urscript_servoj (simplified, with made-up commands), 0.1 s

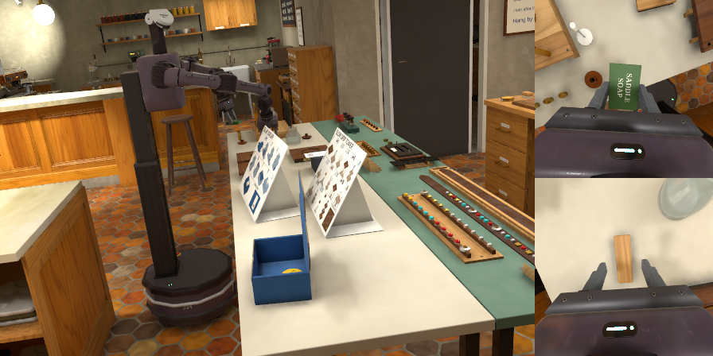R joints 77 4 -100 57 -60 3 60, 556 63 78, 3 28 -96, 99 -12 0, 63. L joints 82 81 -98 137 -63 -21 115, 366 242 162, 28 -13 -95, -42 -91 0, 51. Torso joints 859. Base. Camera 403 -2584 687, 4 95 -30, 99 -8 -11
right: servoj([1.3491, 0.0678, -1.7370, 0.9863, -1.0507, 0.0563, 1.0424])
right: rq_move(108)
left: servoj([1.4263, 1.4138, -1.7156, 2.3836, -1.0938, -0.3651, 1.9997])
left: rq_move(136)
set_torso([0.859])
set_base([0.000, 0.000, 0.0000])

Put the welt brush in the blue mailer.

right: servoj([1.3493, 0.0699, -1.7362, 0.9918, -1.0513, 0.0542, 1.0445])
left: servoj([1.4263, 1.4152, -1.7154, 2.3853, -1.0936, -0.3650, 1.9994])
left: rq_move(147)
set_base([0.000, 0.000, -0.0002])
